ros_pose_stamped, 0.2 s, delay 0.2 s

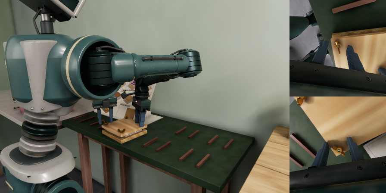R 398 -60 61, -10 5 -99, 43 91 0, 43. L 301 75 68, -1 1 -100, 89 -46 -1, 43. Base. Camera -314 -694 434, 74 62 -25, 64 -77 -2
right_pose: {position: {x: 0.3981, y: -0.0603, z: 0.0606}, orientation: {x: -0.217, y: -0.975, z: -0.013, w: 0.052}}
right_gripper: {position: 0.0433}
left_pose: {position: {x: 0.3007, y: 0.0750, z: 0.0683}, orientation: {x: -0.854, y: -0.519, z: 0.002, w: 0.005}}
left_gripper: {position: 0.0432}
base: {forward: 0.0000, left: 0.0000, turn_left: 0.000}

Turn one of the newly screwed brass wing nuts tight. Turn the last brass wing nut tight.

right_pose: {position: {x: 0.4143, y: -0.0668, z: 0.0693}, orientation: {x: -0.218, y: -0.976, z: -0.005, w: 0.005}}
left_pose: {position: {x: 0.3013, y: 0.0755, z: 0.0686}, orientation: {x: -0.855, y: -0.519, z: 0.002, w: 0.004}}
base: {forward: -0.0001, left: 0.0000, turn_left: 0.000}
